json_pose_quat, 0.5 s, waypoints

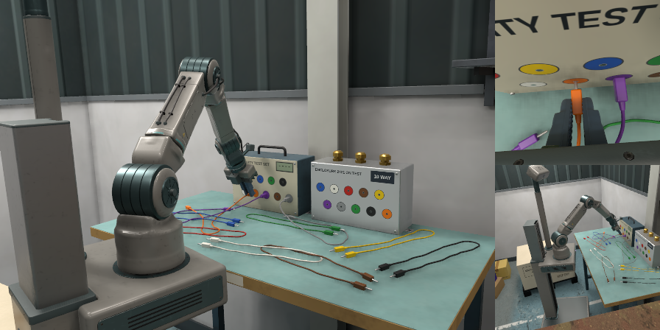R 635 350 72, 48 11 -87, 20 -98 -1, 11. Base. Camera -335 -818 450, 63 76 -18, 77 -64 -4
{"arm": {"position": [0.635, 0.350, 0.072], "rotation": [0.030, -0.962, -0.096, -0.255], "gripper": 0.011}, "base": [0.000, 0.000, 0.000]}

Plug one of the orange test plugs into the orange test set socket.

{"arm": {"position": [0.652, 0.353, 0.072], "rotation": [0.029, -0.962, -0.097, -0.255], "gripper": 0.000}}
